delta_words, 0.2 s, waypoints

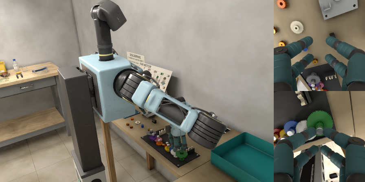R 139 650 907, 0 100 0, 21 0 -98, 10, tips 19 -12 131, 19 14 131, -19 9 129, -19 -9 129. L 10 635 1297, 0 100 0, 98 0 21, 21, tips 19 18 131, 19 -19 131, -19 -19 131, -19 19 131. Base. Camera 727, -3 36 93, 100 8 0

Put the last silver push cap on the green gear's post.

R right 1 down 7 tipaway 0 close 10t500502499i500496499m500501500r500500500 L right 0 open 1t500500500i500499500m500500500r500501500 B500500500
